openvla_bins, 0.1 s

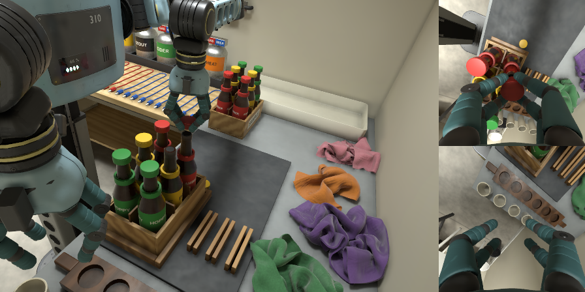R -187 113 318, -11 80 59, 98 -3 22, 43, tips 18 -30 131, 19 29 131, -19 29 131, -19 -29 131. L -73 -55 621, -11 80 59, 99 13 1, 7, tips 21 10 129, 19 -13 130, -19 -11 129, -19 13 130. Base. Camera 608, 11 -80 -59

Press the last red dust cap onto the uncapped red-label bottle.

128 128 128 128 128 128 97 128 128 128 128 128 128 128 128 128 128 128 128 127 129 129 128 128 128 0 128 128 128 128 128 128 128 128 128 128 128 128 128 128 128
